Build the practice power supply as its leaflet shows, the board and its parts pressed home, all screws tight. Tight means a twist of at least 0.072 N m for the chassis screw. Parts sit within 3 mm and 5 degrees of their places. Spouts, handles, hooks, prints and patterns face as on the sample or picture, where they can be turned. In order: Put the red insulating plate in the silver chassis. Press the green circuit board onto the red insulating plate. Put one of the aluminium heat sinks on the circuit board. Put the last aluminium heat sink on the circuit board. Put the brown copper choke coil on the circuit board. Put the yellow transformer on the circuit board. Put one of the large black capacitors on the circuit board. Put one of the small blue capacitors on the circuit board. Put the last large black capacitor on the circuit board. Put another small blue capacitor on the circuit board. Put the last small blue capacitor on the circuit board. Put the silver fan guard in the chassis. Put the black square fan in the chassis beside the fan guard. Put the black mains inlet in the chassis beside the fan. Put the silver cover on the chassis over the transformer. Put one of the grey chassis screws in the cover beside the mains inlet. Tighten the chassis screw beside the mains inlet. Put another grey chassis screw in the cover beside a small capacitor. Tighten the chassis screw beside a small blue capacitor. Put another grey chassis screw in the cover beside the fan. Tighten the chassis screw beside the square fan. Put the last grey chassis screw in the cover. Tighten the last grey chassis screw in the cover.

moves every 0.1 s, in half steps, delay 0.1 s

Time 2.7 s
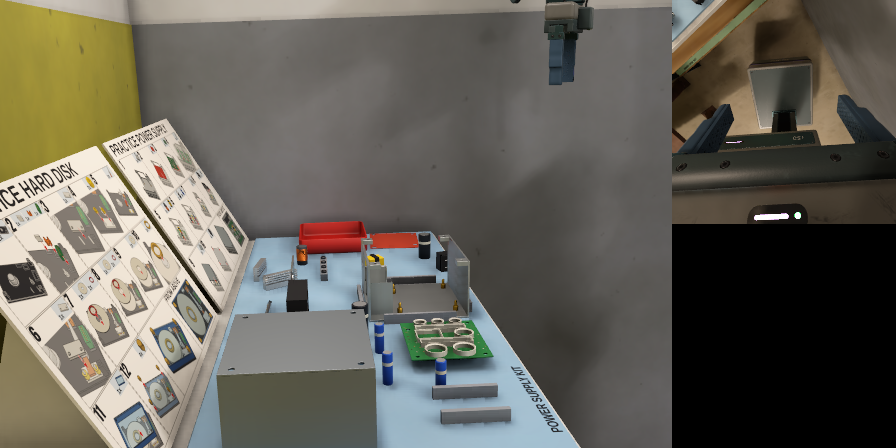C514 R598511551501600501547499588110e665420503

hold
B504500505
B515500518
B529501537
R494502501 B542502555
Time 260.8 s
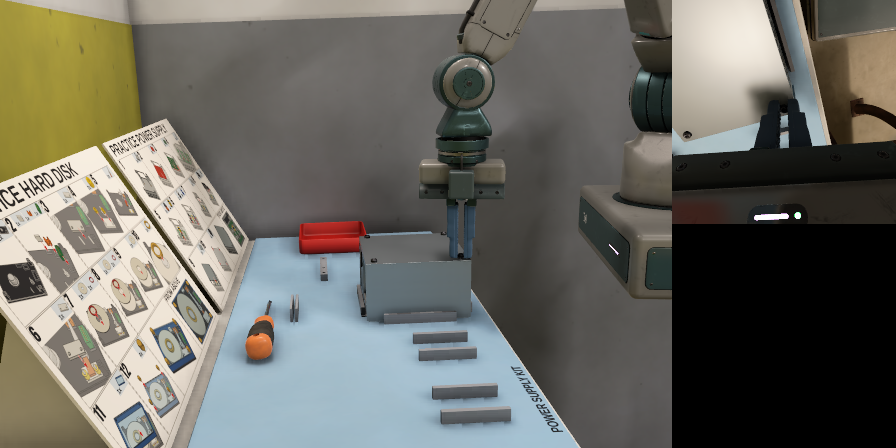C514 R540565473500600500596500471008e590434477

R499500502502618501500
R499500502502618501500
R499500502502610501500
R499498502500570500500
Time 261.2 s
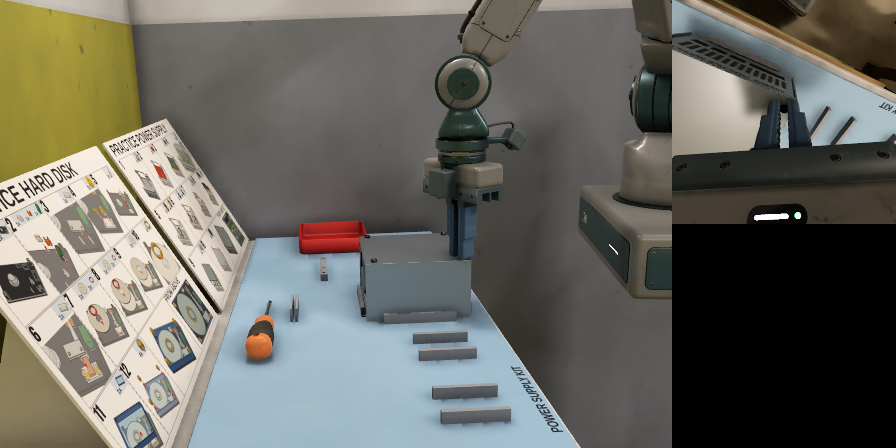C514 R540565473500600500542500409008e593436469

R498498503500528500510
R498498503502504501507
hold
R501502498500498500500
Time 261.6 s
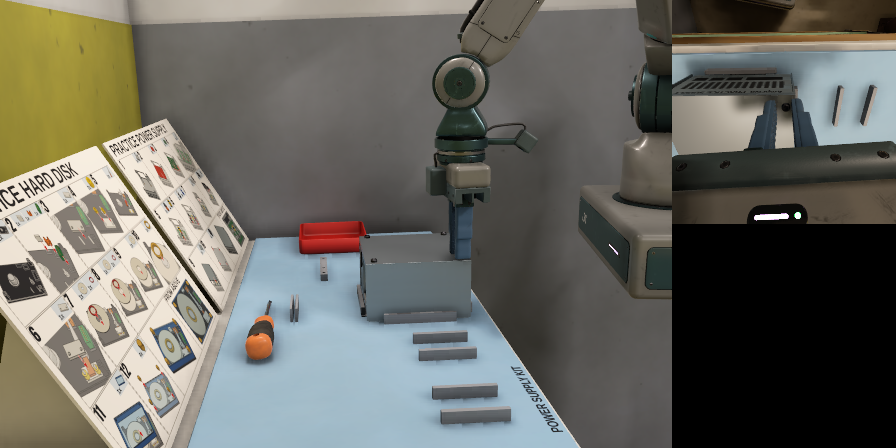C514 R540565474500600501511501401015e594437466

R501502498500492500500
R500500500500452500500
R500498500500408500500
R500500503500384500500
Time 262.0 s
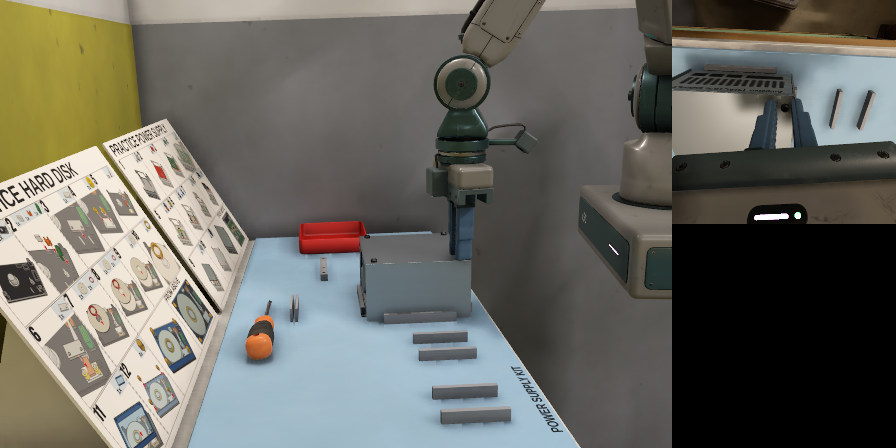C514 R540565473500600501524501403015e594436467

R500500503500378500500
R500500500500378500500
R500500500500380500500
R500500500500380500500
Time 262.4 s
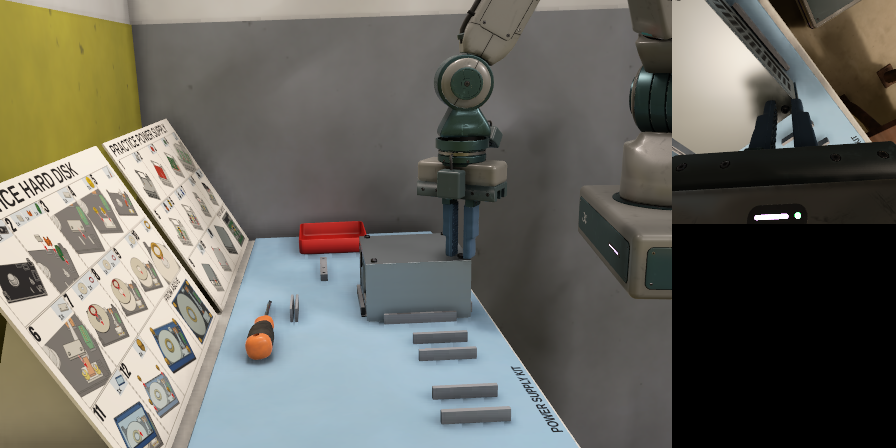C514 R540565474500600501589501454015e591434475

R501500498501380498500
R500500500500380500500
R500498500500380500500
R500498500500380500500
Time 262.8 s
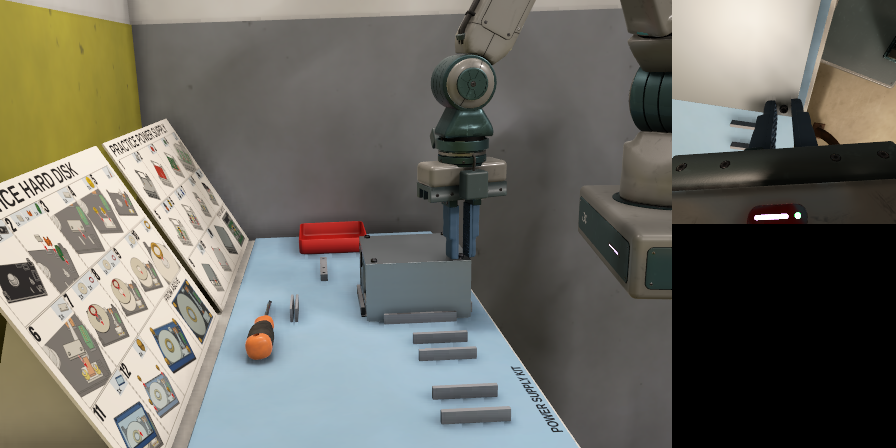C514 R540565473500600501592500538015e588433482

R500500500501380498500
R500502500500380500500
R500500500500380500500
R502500501500380500500
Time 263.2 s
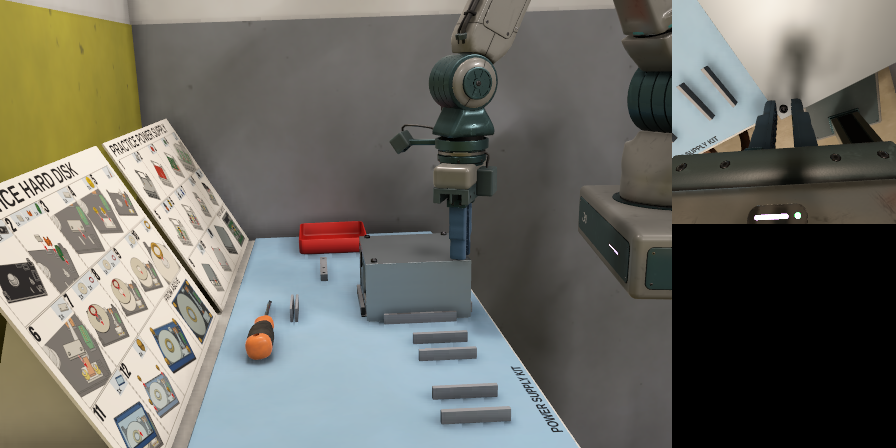C514 R540565473499600500530500595015e585432489

R500500500501380498500
R500500500501380498500
R500500500500380500500
R500500500500380500500
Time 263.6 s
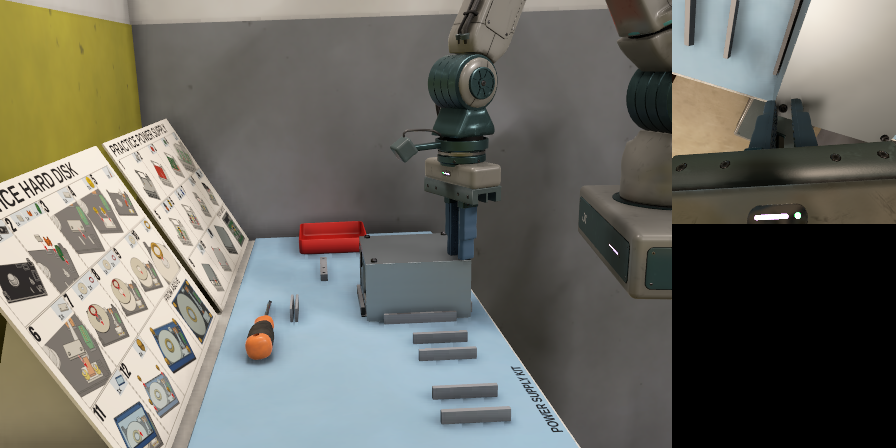C514 R540565473500600501447499585015e583432496

R500500500500378500500
R500500500500378500500
R502500501500380500500
R502500501500380500500
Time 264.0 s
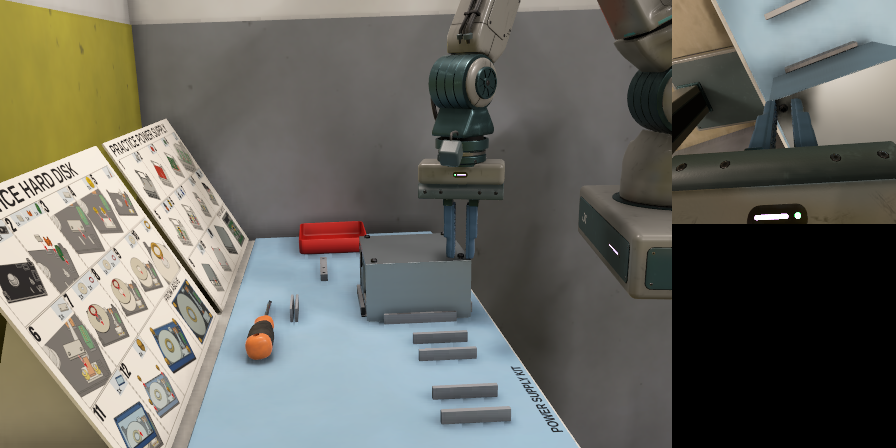C514 R539565473499600500401499514015e580433503

R500500500500380500500
R500500500500380500500
R500500500500380500500
R500500500500380500500
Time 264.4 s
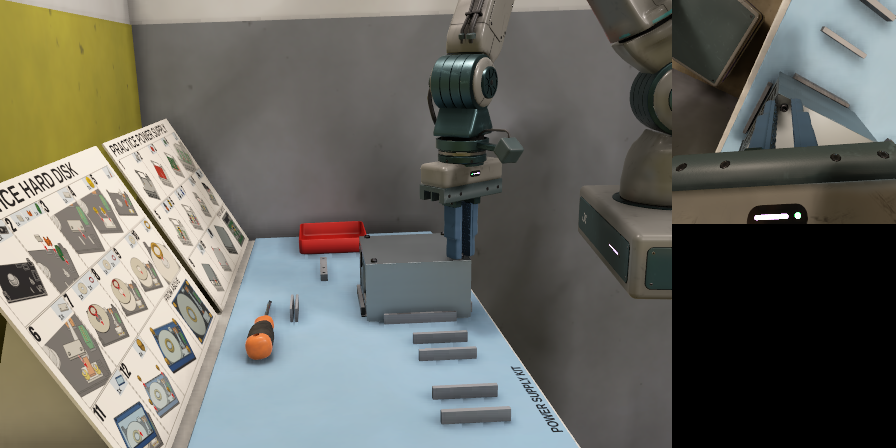C514 R539565473499600500425499433015e576435511

R499500502500380500500
R500500500500380500500
R500500500500388500500
R500500500500428500500
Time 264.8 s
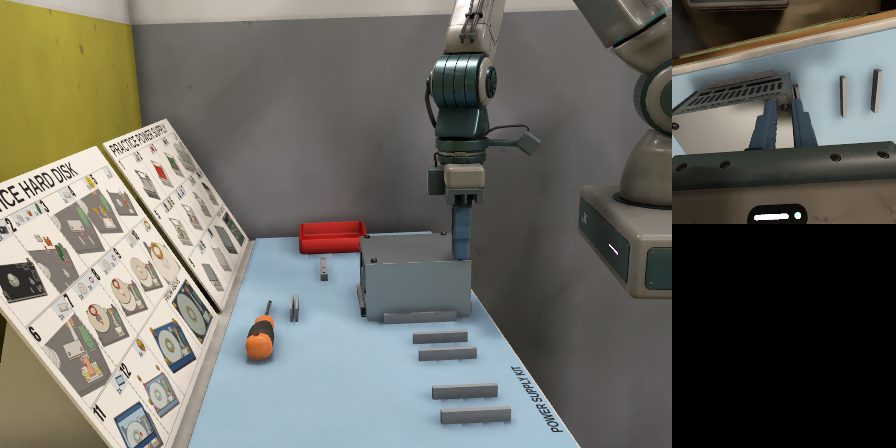C514 R539565473499600500502500400015e572439520

R500500500500472500500
hold
hold
hold
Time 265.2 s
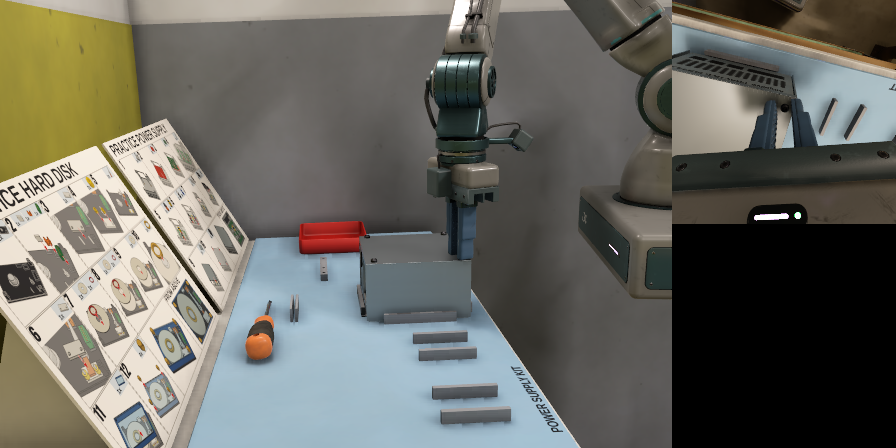C514 R539565473499600500534500406015e571440523

R500500500498500499485
R501500498498508499500
R500500500498548499500
R502500501500592500500
R500502500503616500500
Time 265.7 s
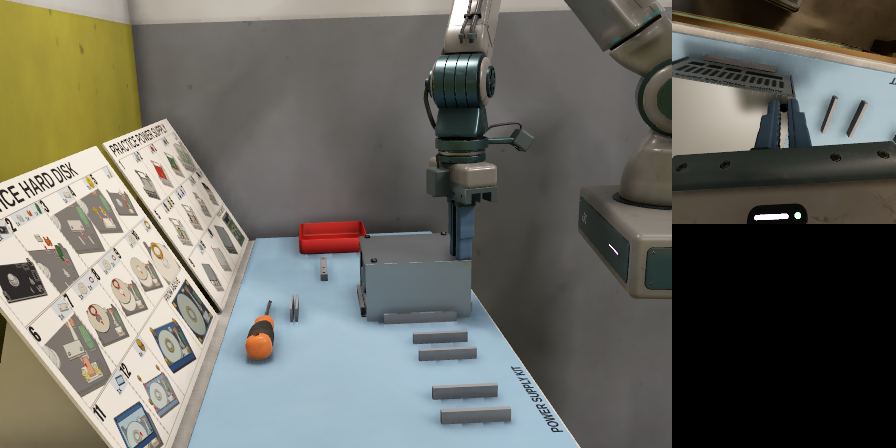C514 R539565473500600499521499402007e571440522

R500502500503622500500
R499500502500622500500
R499500502500620500500
R499502502500620500500
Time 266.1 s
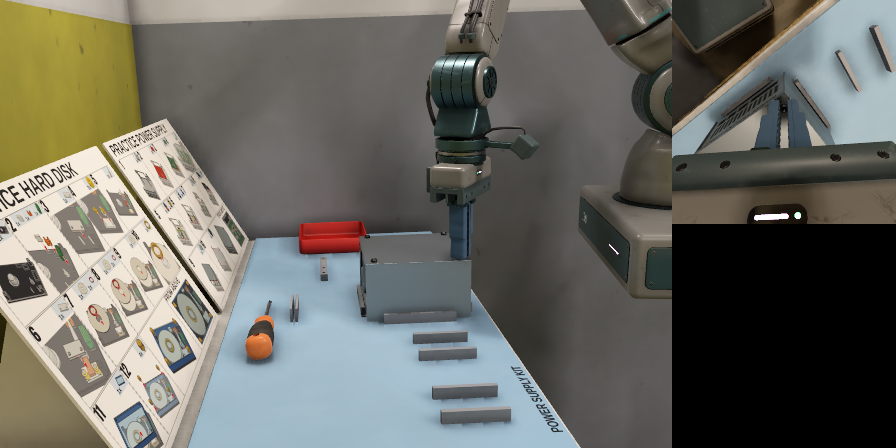C514 R539565473500600499441499419007e575436513

R499502502500620500500
R499500502501622498500
R499500502501622498500
R499500502500620500500
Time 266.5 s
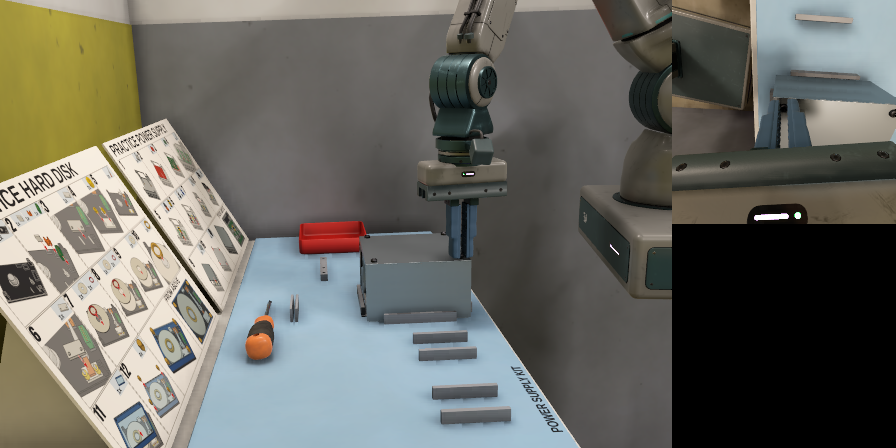C514 R540565473500600499400500493007e579434505

R499500502502620501500
R499500502500620500500
R499500502500620500500
R499500502500620500500
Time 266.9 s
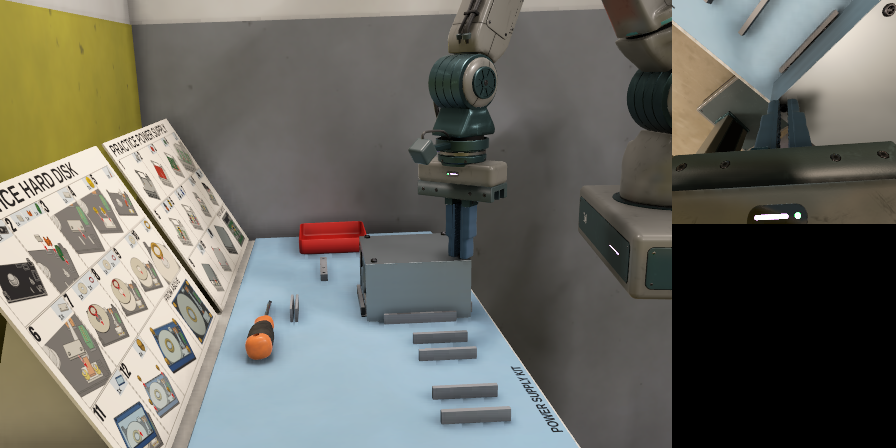C514 R540565473500600500430500572007e582433498

R499500502501620498500
R499500502501620498500
R499500502500622500500
R499500502500622500500
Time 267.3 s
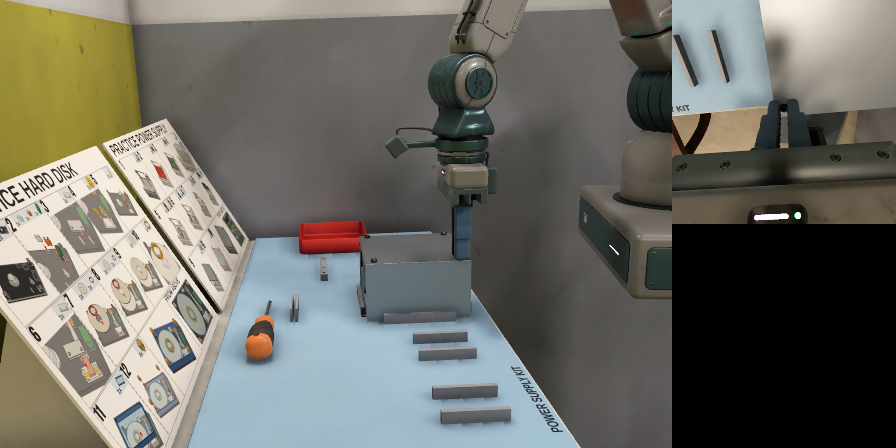C514 R540565473500600500509500600007e584432491

R499500502500620500500
R499500502500620500500
R499500502502620501500
R499500502502620501500
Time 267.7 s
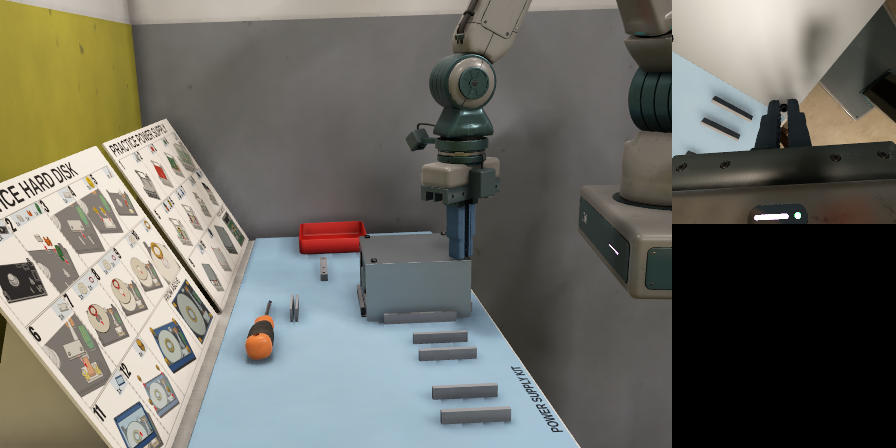C514 R540565473500600500582500557007e587432485

R499500502500620500500
R499500502500620500500
R499500502500620500500
R499500502500620500500
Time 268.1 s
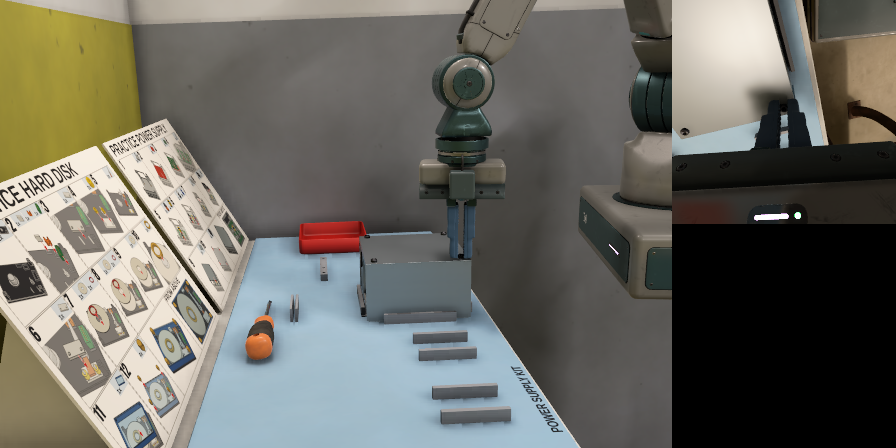C514 R540565473500600500597500474007e590434477

R500500503500622500500
R500500503500622500500
R499500502501612498500
R499500502501572498500
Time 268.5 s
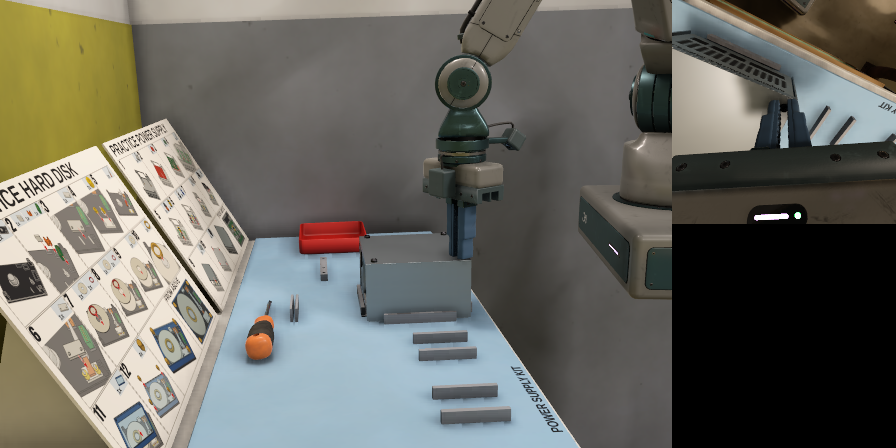C514 R540565473500600500542500409007e593435470

R499500502502528501510
R499500502502504501507
hold
hold
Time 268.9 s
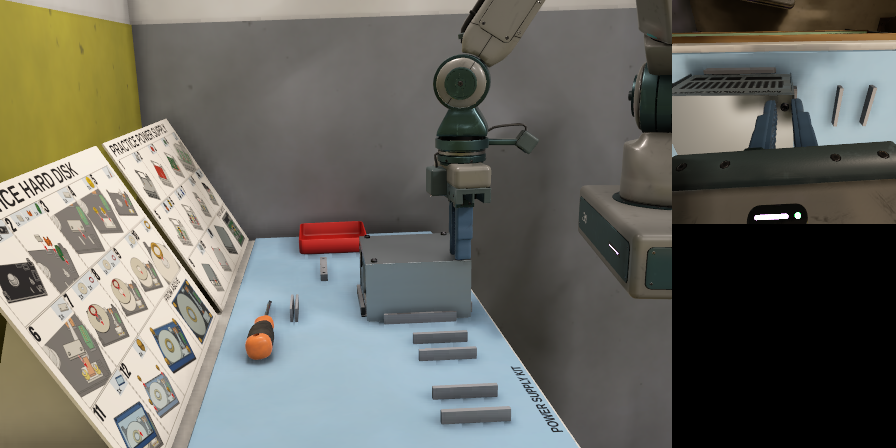C514 R540565474500600500511500401014e594437466

R503500500500490500500
R502500501500450500500
R500500500500408500500
R500500500500384500500
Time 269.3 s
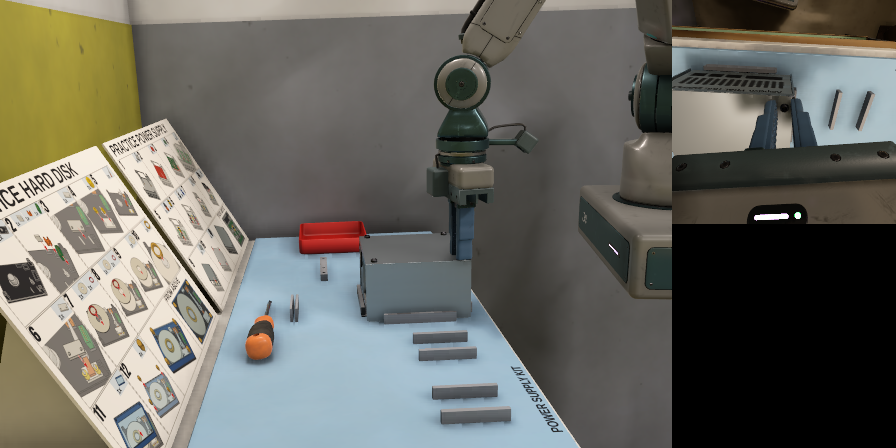C514 R540565473500600501525501403014e594436467

R500500500500380500500
R500500500500380500500
R500500500500380500500
R500500500500380500500
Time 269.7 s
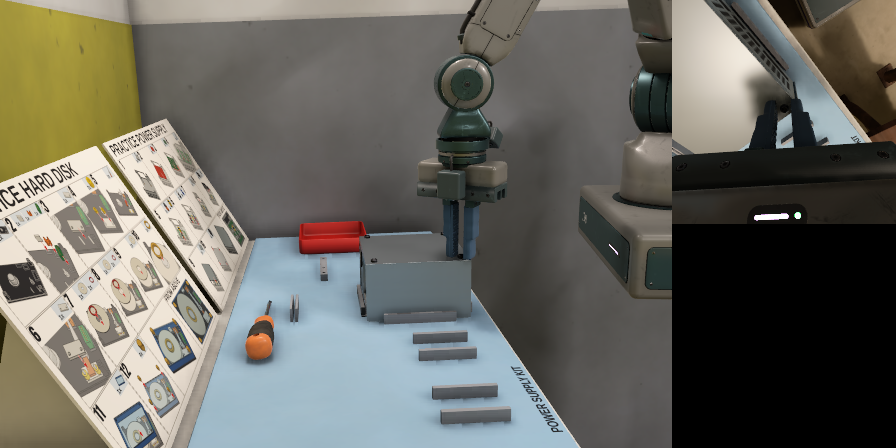C514 R540565473500600501589501454014e591434475

R502500501500380500500
R500500500500380500500
R500500500500380500500
R500500500500380500500
